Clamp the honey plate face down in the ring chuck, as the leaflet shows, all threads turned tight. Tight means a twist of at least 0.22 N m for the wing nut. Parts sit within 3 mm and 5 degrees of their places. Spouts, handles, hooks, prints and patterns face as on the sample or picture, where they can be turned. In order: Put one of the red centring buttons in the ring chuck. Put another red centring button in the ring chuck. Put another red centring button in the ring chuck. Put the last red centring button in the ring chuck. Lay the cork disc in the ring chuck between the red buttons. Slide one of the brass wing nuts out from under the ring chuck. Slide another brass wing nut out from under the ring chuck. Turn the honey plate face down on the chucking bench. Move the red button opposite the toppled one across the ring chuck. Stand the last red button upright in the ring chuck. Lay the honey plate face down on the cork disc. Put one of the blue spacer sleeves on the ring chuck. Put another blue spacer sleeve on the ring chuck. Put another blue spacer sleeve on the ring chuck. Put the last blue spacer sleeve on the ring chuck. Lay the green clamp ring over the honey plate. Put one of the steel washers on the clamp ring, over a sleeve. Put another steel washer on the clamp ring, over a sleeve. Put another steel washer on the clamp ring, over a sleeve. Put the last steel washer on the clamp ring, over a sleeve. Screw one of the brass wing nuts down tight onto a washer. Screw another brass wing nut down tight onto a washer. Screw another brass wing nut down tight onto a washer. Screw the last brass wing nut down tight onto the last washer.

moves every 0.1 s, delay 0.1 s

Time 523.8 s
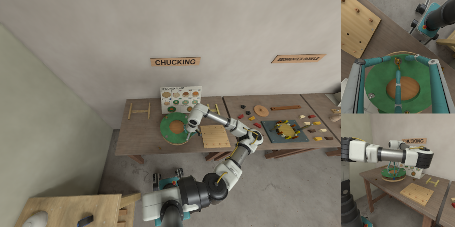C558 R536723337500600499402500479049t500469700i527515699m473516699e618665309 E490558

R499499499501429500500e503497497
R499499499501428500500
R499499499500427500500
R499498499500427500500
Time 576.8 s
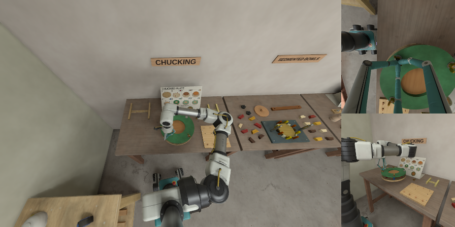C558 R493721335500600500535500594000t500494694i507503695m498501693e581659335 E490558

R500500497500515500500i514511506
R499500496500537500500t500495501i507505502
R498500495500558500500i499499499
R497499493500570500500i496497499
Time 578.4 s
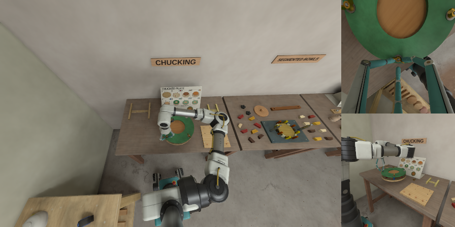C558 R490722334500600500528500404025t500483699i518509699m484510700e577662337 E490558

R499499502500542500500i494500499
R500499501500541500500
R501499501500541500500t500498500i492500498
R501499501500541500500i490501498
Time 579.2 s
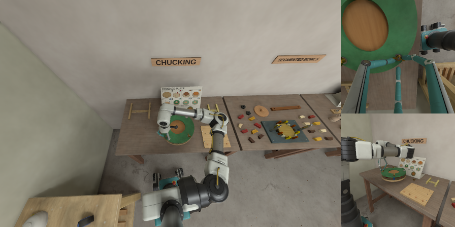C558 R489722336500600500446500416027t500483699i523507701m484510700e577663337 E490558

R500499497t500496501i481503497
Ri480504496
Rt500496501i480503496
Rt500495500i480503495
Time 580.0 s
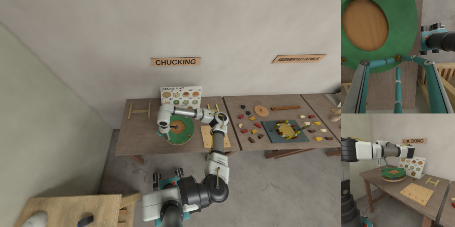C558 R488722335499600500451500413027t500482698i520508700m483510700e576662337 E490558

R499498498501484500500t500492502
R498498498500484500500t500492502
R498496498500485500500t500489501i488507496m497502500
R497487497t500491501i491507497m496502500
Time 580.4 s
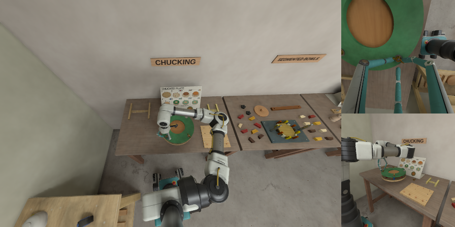C558 R488722335500600500466500406030t500476700i516511699m482511700e576662337 E490558

R499478499500493500500t500499500i493506497
R511475509500490500500t500504499i495504498
R528479522500484500500t500506499i502499500
R547489536500477500500i511496503
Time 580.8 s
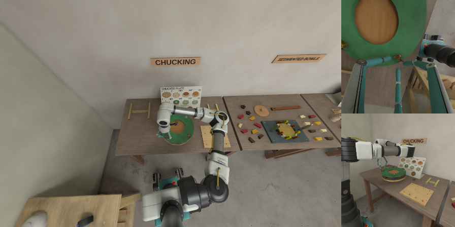C558 R489717335500600500476500403037t500471700i509518696m478513700e576659337 E490558

R560496545500471500500i512495503
R567501550500467500500
R569503552501465500500
R570504552501465499500
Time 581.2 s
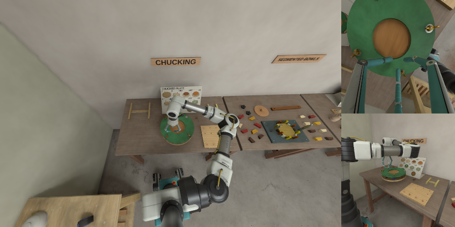C558 R506715348499600500504500400037t500474700i521513699m478513700e592659331 E490558

R570504552501465499500
R569503552501464499500
R569503553501464499500
R569503553501464500500
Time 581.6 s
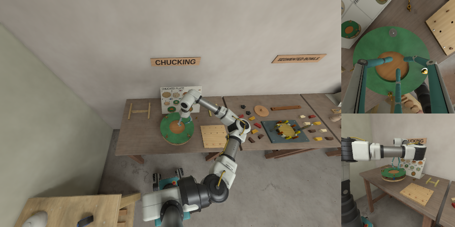C558 R527717365499600500540500409038t500474700i521513699m478513700e604659323 E490558

R569504553501465499500
R569508552501465499500e512498489
R565515549501466499500e508500492
R554528540501472500500e504504496
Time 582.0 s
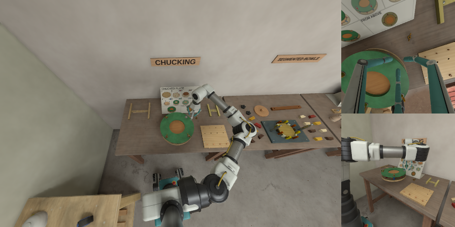C558 R549718382500600499572500430038t500474700i521513699m478513700e609658318 E490558

R540538528501479499500
R523540517
R511533508501494499500
R503520502
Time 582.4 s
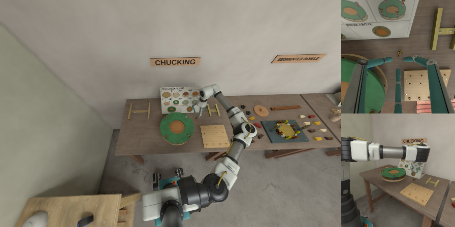C558 R564729393500600499587500451038t500474700i521513699m478513700e610661318 E490558

R500510499501499500500
hold
hold
hold
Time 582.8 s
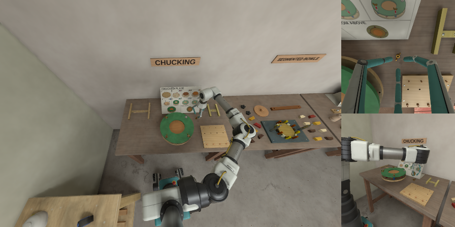C558 R565735394500600500588500453038t500474700i521513699m478513700e610663317 E490558

R499498499
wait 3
R499506499
R499515499
R499526499
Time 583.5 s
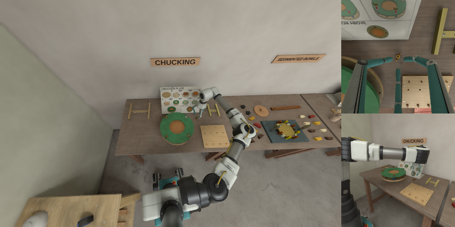C558 R564735395500600500588500453038t500474700i521513699m478513700e610663317 E490558

R499531500
R499531500
R499528499
R499524499
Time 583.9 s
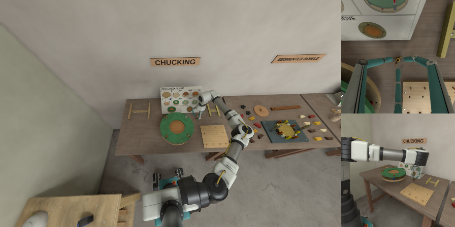C558 R564745395500600500588500453038t500474700i521513699m478513700e609666317 E490558

R499521498
R499514499
hold
hold
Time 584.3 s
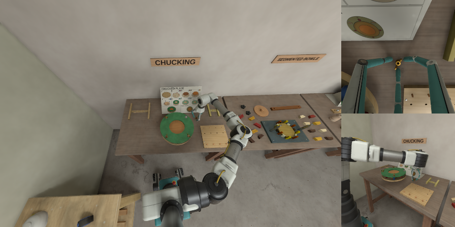C558 R564752395500600500588500453038t500474700i521513699m478513700e609669317 E490558

Rt500503500i498499500m503498500
Rt500509500i494496500m507495500
Rt500512500i491494500m510494500
R500500499t500511500i491494500m510494500
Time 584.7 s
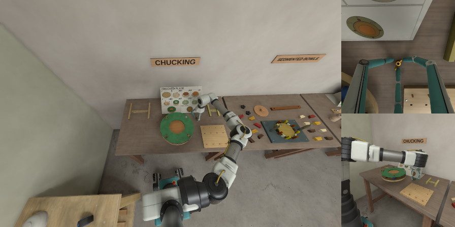C558 R564752395500600500588500453029t500480700i518511699m482511699e609669318 E490558

Rt500506498i493496498m507496498
Rt500512495i486492494m515492494
R500500498t500517493i481489491m520488491
Ri483489493m518489492
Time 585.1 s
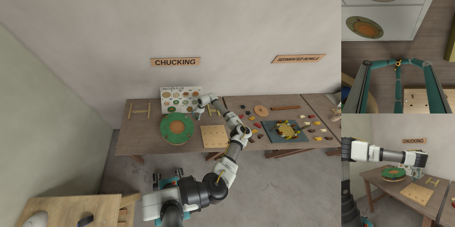C558 R564752395500600500588500453011t500488698i510506698m490507698e609669318 E490558

Rt500515495i484490494m517488493
Rm516488493
hold
hold
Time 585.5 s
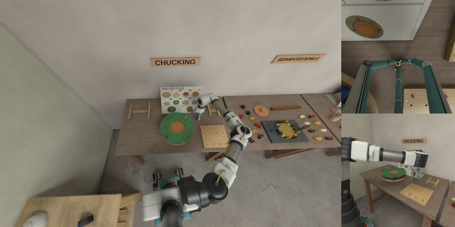C558 R565752395500600500588500453010t500489698i509506698m490507698e609669317 E490558

R499489499
R499479499500498500500
R495469498500491500500
R492466496500481500500t500514495i485489493m516487492
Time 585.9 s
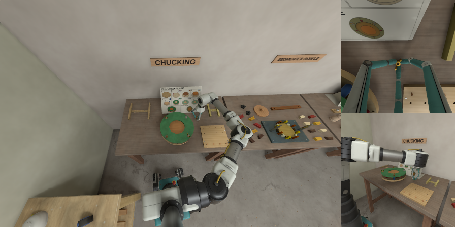C558 R564749395500600500589500454010t500489698i509506698m490507698e609668317 E490558

R487468495500471500500
R484473494500463500500
R482476493500459500500
R481478493500457500500
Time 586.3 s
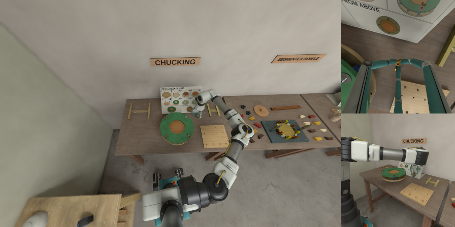C558 R561740394500600500598500483010t500488698i509506698m490507698e609665318 E490558

R482479493500457500500
R482479493500456500500i485489493m515486493
R482479493500456500500
R482479493500456500500
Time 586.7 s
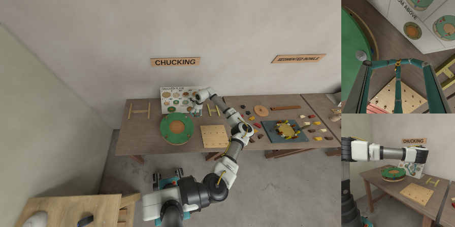C558 R555733392500600500596500530010t500488698i509506698m490506698e608663319 E490558

R482479493500456500500
R482479493500456500500
R481480492500456500500
R481479493500457500500e494491505
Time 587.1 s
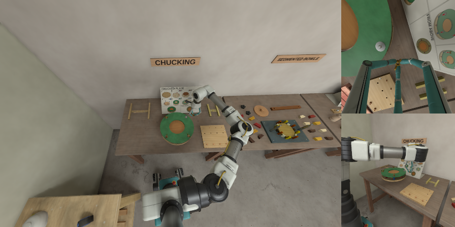C558 R550727390500600500571500570010t500488698i509506698m489506698e607661321 E490558

R482479493500457499500i486488493e493491506
R482479493500456499500e493490506
R482479493500456500500e493491506
R482479493500456500500
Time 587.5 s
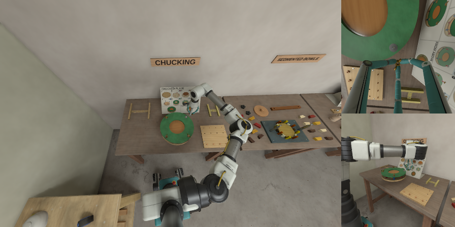C558 R545721388500600500531500595010t500488698i509505698m490506698e605658322 E490558

R482479492499457500500
R482480492500457500500
R483482493500461500500
R486484494500467500500
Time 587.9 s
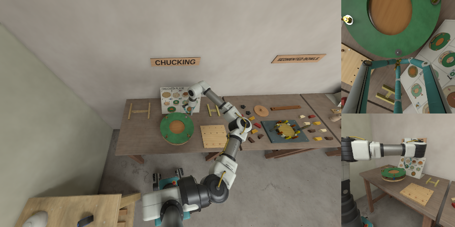C558 R539715386500600500484500599010t500488698i509505698m490506698e602655324 E490558

R491489496500478500500
hold
hold
R499498499
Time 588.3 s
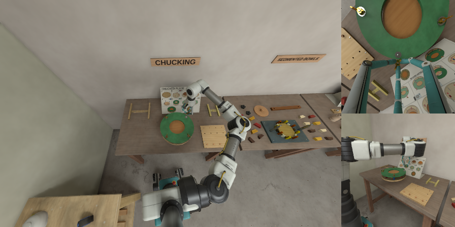C558 R537712385500600500461500592010t500488698i509505698m490506698e601654325 E490558

hold
Ri487488493m515485492
hold
hold
hold
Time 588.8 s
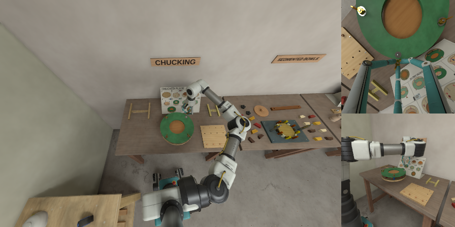C558 R537712385500600500461500592010t500488698i509505698m489505698e601654325 E490558

hold
R497505496
R495512495
R494518493i488488494
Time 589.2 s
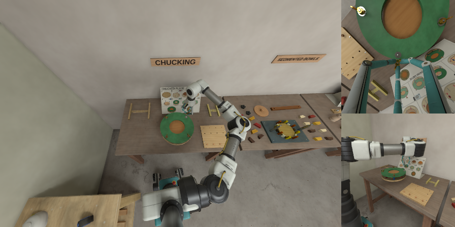C558 R536713385500600500461500592010t500487698i509505697m489505698e601654325 E490558

R494520494
R496518495
R497515496
R498509497
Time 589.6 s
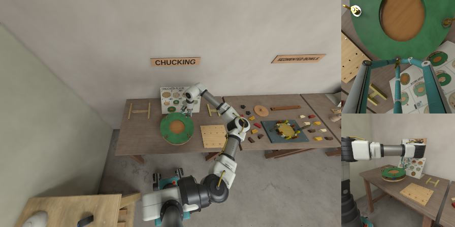C558 R535719383500600500461500592010t500487698i509504698m490505698e601657325 E490558

hold
hold
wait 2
R500500499
R500502499i489489495
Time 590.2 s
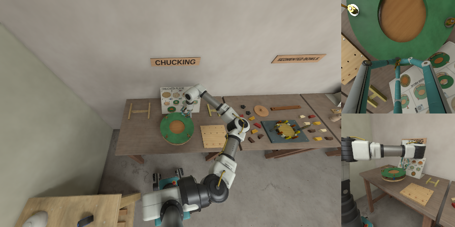C558 R535721383500600500461500592010t500487698i509504698m490505698e601658325 E490558

R500505499
R500506499
R499507499
R500506499
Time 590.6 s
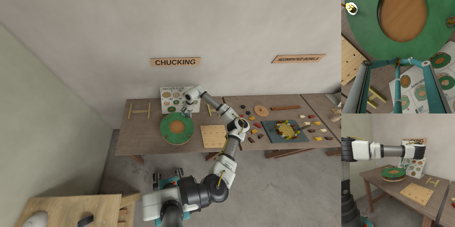C558 R535723383500600500461500592010t500487698i509504698m490505698e601658325 E490558

hold
R499498499
R499498499
hold
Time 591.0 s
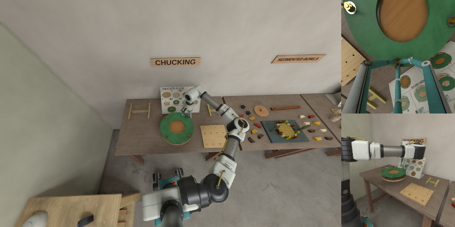C558 R535723384500600500461500592010t500487698i510505698m490505698e601659325 E490558

Ri489488494m514485493
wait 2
R500499498500522500500t500521492i484486492m517483490
R500499499501544500500t500529488i474480486m527477484
R500499499500563500500t500530487i473480484m529476482
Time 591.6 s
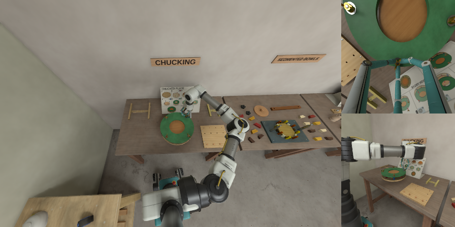C558 R535723383500600500464500593010t500487698i510504698m490505698e601659325 E490558

R500499499500570500500i472480484m528475482
R500499499500573500500t500528488i472481484m527474482
R500499498500574500500
R500499498500574499500
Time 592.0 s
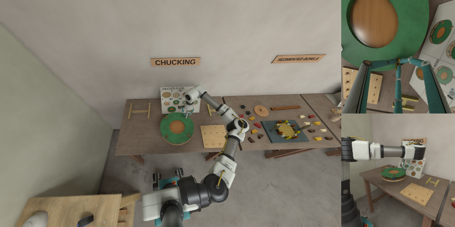C558 R535723384500600500533500594009t500488698i510502698m492506698e601660325 E490558

R500499498500574499500i471483485m526473483
R500499498500574499500
R500499498501574500500e503500498
R500499498501574500500
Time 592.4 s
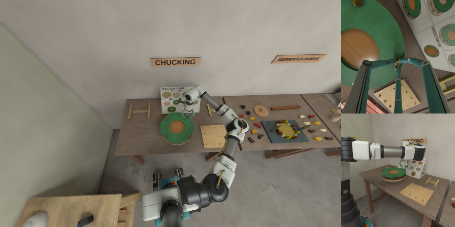C558 R535723383500600499591500542009t500488698i510503698m492506698e601660325 E490558

R499499498501574500500i471484485m525472483
R499499498500574500500
R499499498500574500500
R499499498500574500500
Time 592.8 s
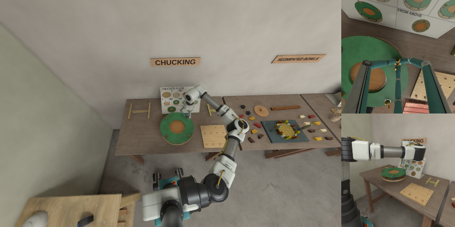C558 R536723383500600500593500464009t500488698i509503698m491505698e602660325 E490558

R499499498500574500500
R499499498500574500500
R498499498500574500500
R498499499500574499500i472484485m526472482
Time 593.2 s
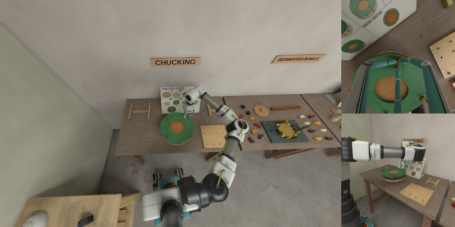C558 R535723383500600500540500408009t500488698i509503698m491505698e602662324 E490558

R498499499500574499500
R498499499500574500500e500500500
R499499499500574500500
R499499499500574500500
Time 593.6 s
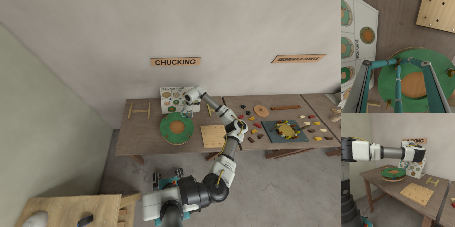C558 R535723383500600500462500408009t500488698i509504698m491505698e601663325 E490558

R499499499500574500500
R499499500500574500500
R499499500500574500500m526471482
R499499500500575500500
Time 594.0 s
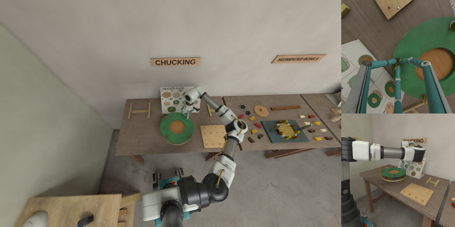C558 R535724383500600500407500463009t500488698i509504698m490505698e601663325 E490558

R500499500500571500500t500521492i480488490m520478488
R500499499500551500500t500507498i493496498m507492497
Rt500499500i501500500m500501500
R501499499500509500500t500499500i501500500m499500500
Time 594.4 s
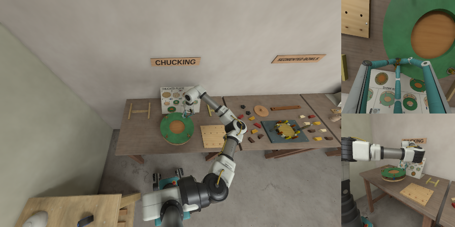C558 R535724383500600500407500536010t500487698i509504698m490505698e601664325 E490558

R501500499500498500500t500498500i501501500m498500500
R501500499500487500500t500498500i501501500m498499500
R500499499500477500500t500494500i506503500m493501500
R500499499500460500500t500488500i513508500m486506500
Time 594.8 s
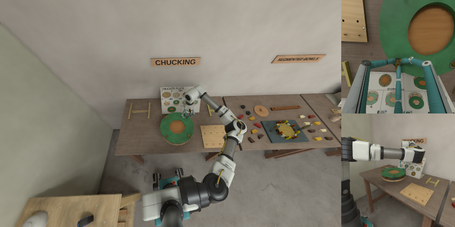C558 R535724383500600500409500541015t500485698i511506698m489508698e601664325 E490558

R499499499500445500500t500488501i517509501m482508501
R499498498501434500500i516509501m489506501
R499498498501429500500t500496501i505503501m497502501
R499498498500428500500i498499500m502500500e502495499
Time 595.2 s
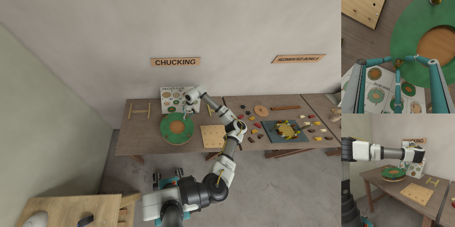C558 R535724383500600500400500491048t500472699i528516699m472515699e601664325 E490558

R499499499500427500500
R499499499500427500500
R499499499500427500500
R499498499500427500500
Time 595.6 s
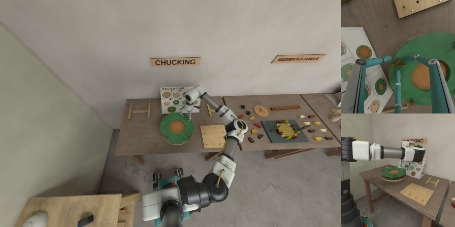C558 R535724383500600500436500423047t500471700i526515699m474515699e601663325 E490558

R499498499500427500500
R499498499500427500500
R499499498501427500500
R499499498501427500500
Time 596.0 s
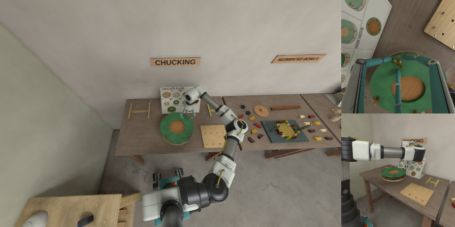C558 R535724383500600499509499400047t500471700i526515699m474515699e601662325 E490558

R499499498500427500500
R499499499500427500500
R499499499500427500500e501496500
R499499499500427500500
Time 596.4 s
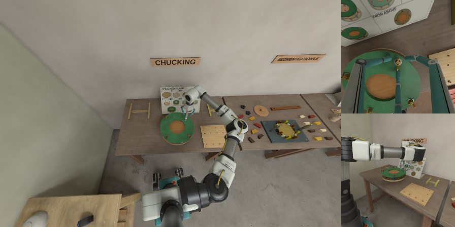C558 R535724383500600500577500437047t500471700i526515699m474515699e601662325 E490558

R500498499500427500500
R499498499500427500500
R499498499500429500500t500503500i498499500m502499500
R499496498500441500500t500509500i493496500m507496500
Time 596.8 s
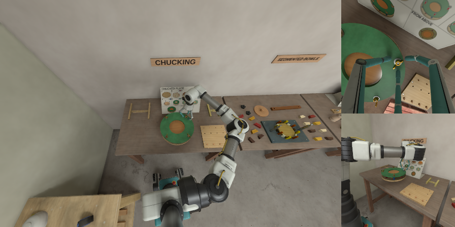C558 R535724383500600500599500511047t500471700i526515699m474515699e601660325 E490558

R499494498500456500500t500512500i490494500m510494500
R499494498500474500500t500512500i490494500m510494500
R499496499500487500500t500505500i490494500m510494500
Rt500505500i496498500m504498500
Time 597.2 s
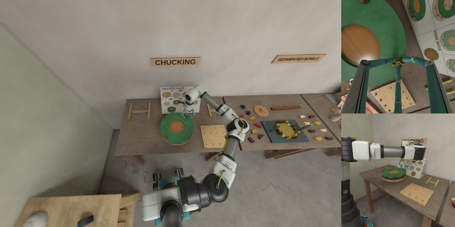C558 R535723383500600500579500561025t500483700i517509699m483510699e601660325 E490558

Rt500504500i496498500m504498500
Rt500510497i490495496m509495496
Rt500514495i483491493m516490493
R500499499500503500500t500513495m516491493
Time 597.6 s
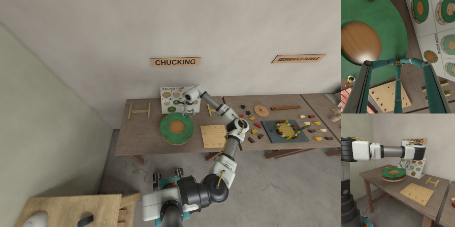C558 R535722383500600500576500564013t500488700i512506699m489506699e601659325 E490558

R500498499500522500500t500514495i483491493m517490493
R500499499500543500500i483491493m518490493
R500499499500560500500i483492493
R500500499500568500500t500506498i489497497m509494497
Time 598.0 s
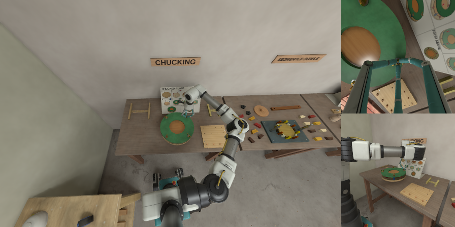C558 R535722383500600500587500550005t500492698i509502698m493505697e601660325 E490558

R500501499500572500500t500506498i488497496m510494496e501501499
R500501499500573499500t500507497i487496495m511493495
R500501499500573499500t500508497i485495495m513492495
R499501499500573499500t500507497i487496495m511493495
